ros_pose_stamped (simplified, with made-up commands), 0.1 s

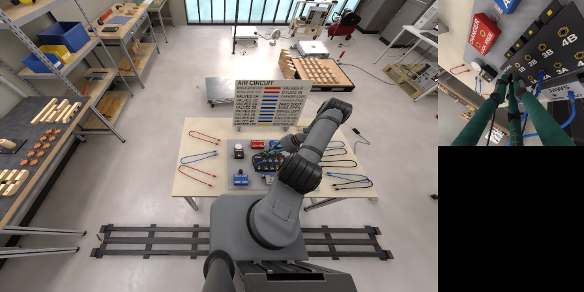R 502 -169 106, 5 52 -86, -7 -85 -52, 15. Base. Head 0 57. Camera 10 168 971, 54 0 -84, 0 -100 0
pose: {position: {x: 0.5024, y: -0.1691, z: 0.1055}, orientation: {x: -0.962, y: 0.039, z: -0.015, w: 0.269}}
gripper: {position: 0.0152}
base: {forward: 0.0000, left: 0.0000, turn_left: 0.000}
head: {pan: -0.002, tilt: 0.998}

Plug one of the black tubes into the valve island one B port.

pose: {position: {x: 0.5025, y: -0.1690, z: 0.1005}, orientation: {x: -0.963, y: 0.040, z: -0.016, w: 0.267}}
gripper: {position: 0.0002}
base: {forward: 0.0000, left: 0.0001, turn_left: 0.000}
